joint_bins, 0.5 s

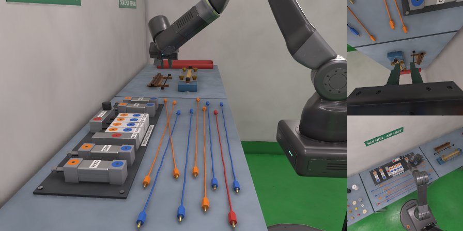R joints 14 45 81 -58 56 -65, 598 -336 986, 0 -73 -68, 100 -4 5, 24. Torso joints 432. Base. Camera 457 857 1194, 9 -93 -34, -100 -9 -1

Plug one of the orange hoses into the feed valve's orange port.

128 133 138 101 116 132 55 128 128 128 128
